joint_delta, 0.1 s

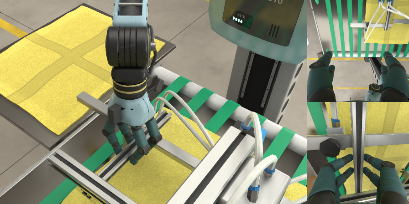R joints 115 -1 -123 44 -48 75 127, 619 -10 108, 15 15 -98, 0 99 15, 18, tips 18 -17 130, 19 18 131, -19 18 131, -19 -17 130. L joints -17 147 31 58 138 -115 95, 433 371 367, 0 0 -100, 0 -100 0, 112, tips 19 66 131, 19 -66 131, -19 -66 131, -19 66 131. Torso joints 592. Camera 972 289 699, -58 -41 -70, -60 80 3

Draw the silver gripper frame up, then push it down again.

R518502507499505519501539t501474500i500523500m500522500r500475500 L502499500502500500501500
